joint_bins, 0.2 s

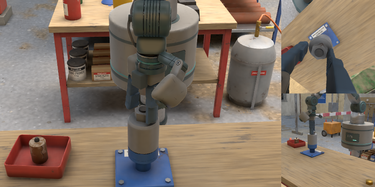R joints 19 42 92 0 46 45, 599 -199 191, 0 0 -100, 90 43 0, 58. Torso joints 267. Camera 1311 -430 721, -82 24 -53, 28 96 0

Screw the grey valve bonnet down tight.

126 124 135 127 125 43 163 128
